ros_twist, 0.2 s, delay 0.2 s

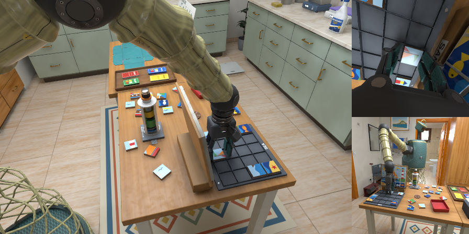R 716 -590 39, 0 0 -100, -83 55 0, 55. Base. Camera 238 -891 653, 53 57 -63, 70 -71 -6

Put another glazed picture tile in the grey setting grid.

twist: {linear: {x: 0.179, y: 0.125, z: 0.022}, angular: {x: 0.01, y: 0.00, z: 0.75}}
gripper: {position: 0.055}
cmd_vel: {linear: {x: 0.000, y: 0.000}, angular: {z: 0.00}}
